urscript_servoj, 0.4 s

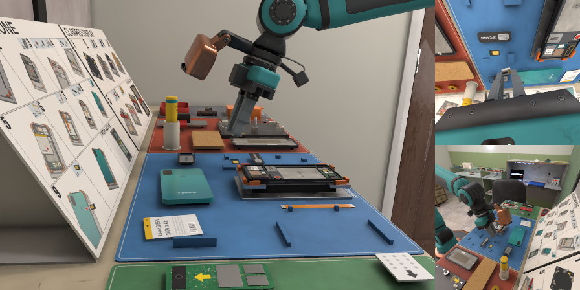R joints 6 -7 111 8 57 -21, 652 -35 80, 35 8 -94, -21 98 0, 17. Camera 751 679 240, -9 -96 -26, -100 8 3
servoj([0.1014, -0.1251, 1.9298, 0.1323, 0.9941, -0.3688])
rq_move(215)

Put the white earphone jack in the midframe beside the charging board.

servoj([-0.0781, -0.2107, 2.0077, -0.2166, 1.0420, 0.6177])
rq_move(222)
